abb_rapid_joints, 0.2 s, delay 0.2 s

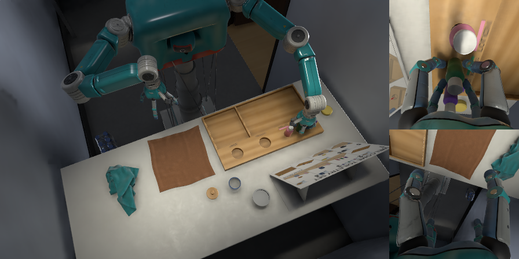R joints 80 59 -51 119 -77 105 14, 371 -200 361, 1 1 -100, -43 -90 -1, 126, tips 0 -73 123, 72 0 123, 0 72 123, -72 0 123. L joints 65 48 -79 47 -87 69 -115, 569 424 67, 0 0 -100, -57 -82 0, 45, tips 0 29 123, 29 0 123, 0 -29 123, -30 0 123. Torso joints 542. Base. Camera 1023 -202 1355, -43 9 -90, 32 95 -6
T_ROB_R: MoveAbsJ [80.4,59.1,-50.6,118.9,-76.5,104.8,14.0], vmax, fine, tool0;
T_ROB_R: g_MoveTo 126.1;
T_ROB_R: Set_thumb [0.0,-72.6,123.2];
T_ROB_R: Set_index [72.5,0.0,123.2];
T_ROB_R: Set_middle [0.0,72.5,123.2];
T_ROB_R: Set_ring [-72.5,0.0,123.2];
T_ROB_L: MoveAbsJ [64.6,48.2,-79.0,47.0,-86.7,69.0,-114.8], vmax, fine, tool0;
T_ROB_L: g_MoveTo 44.7;
T_ROB_L: Set_thumb [0.0,29.0,122.9];
T_ROB_L: Set_index [28.5,0.0,122.7];
T_ROB_L: Set_middle [0.0,-29.1,123.2];
T_ROB_L: Set_ring [-29.7,0.0,122.9];
Set_torso [542.3];
Set_base [0.0,0.0,0.0];

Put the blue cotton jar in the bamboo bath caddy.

T_ROB_R: Set_thumb [0.0,-72.5,123.2];
T_ROB_R: Set_index [72.3,0.0,123.3];
T_ROB_R: Set_middle [0.0,72.3,123.3];
T_ROB_R: Set_ring [-72.3,0.0,123.3];
T_ROB_L: MoveAbsJ [64.9,48.7,-79.0,47.7,-86.7,69.3,-114.4], vmax, fine, tool0;
T_ROB_L: g_MoveTo 50.6;
T_ROB_L: Set_thumb [0.0,34.1,122.9];
T_ROB_L: Set_index [33.8,0.0,122.7];
T_ROB_L: Set_middle [0.0,-34.2,123.2];
T_ROB_L: Set_ring [-33.9,0.0,123.0];
